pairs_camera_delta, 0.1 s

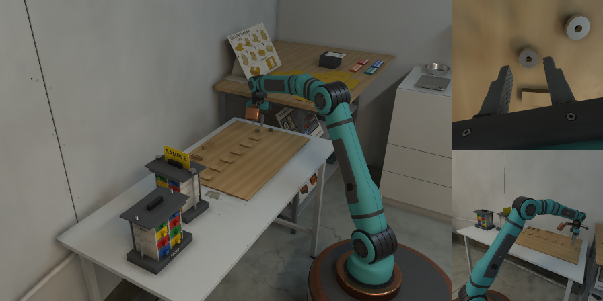R 166 -143 2287, 2 88 48, 97 11 -24, 38. Base. Camera 1045, -2 -88 -48

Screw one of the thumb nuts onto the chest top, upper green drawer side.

position x=+0 y=+6 z=+5 rotation rx=+0.5 ry=+0.1 rz=-0.3 | base forward=+0 left=+0 turn_left=+0.0
